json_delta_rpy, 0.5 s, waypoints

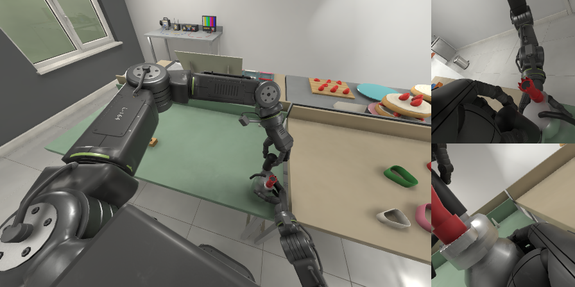R 421 -14 881, 34 92 -20, 94 -35 1, 66, tips 13 0 104, 19 78 105, 5 79 106, -9 79 102, -21 76 91. L 454 -5 1013, 0 -1 -100, 42 91 -1, 18, tips 24 -24 103, 30 -58 105, 3 -51 103, -9 -36 47, -18 -35 42. Base. Head 27 48. Camera 123 36 1394, 59 30 -75, 45 -89 0

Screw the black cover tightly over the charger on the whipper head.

{"right": {"position": {"x": 0.3, "y": -1.7, "z": -3.8}, "rotation": {"roll": -0.1, "pitch": 0.7, "yaw": 0.5}, "grip": 0.64, "thumb": {"thumb_x": -3.0, "thumb_y": 49.9, "thumb_z": -13.0}, "index": {"index_x": -2.3, "index_y": -30.9, "index_z": -3.1}, "middle": {"middle_x": -0.7, "middle_y": -14.9, "middle_z": -1.2}, "ring": {"ring_x": -0.2, "ring_y": -7.4, "ring_z": 0.4}, "little": {"little_x": -0.5, "little_y": -1.4, "little_z": 1.0}}, "left": {"position": {"x": -2.7, "y": 1.5, "z": -3.3}, "rotation": {"roll": 0.4, "pitch": 0.4, "yaw": 14.8}, "grip": 0.28, "thumb": {"thumb_x": 4.7, "thumb_y": -1.5, "thumb_z": -0.9}, "index": {"index_x": -7.1, "index_y": -6.5, "index_z": 0.9}, "middle": {"middle_x": -2.3, "middle_y": -3.5, "middle_z": 1.1}, "ring": {"ring_x": 0.1, "ring_y": 0.8, "ring_z": 0.7}, "little": {"little_x": 0.5, "little_y": 0.7, "little_z": 0.6}}, "base": {"forward": -0.1, "left": -0.1, "turn_left": 0.0}}
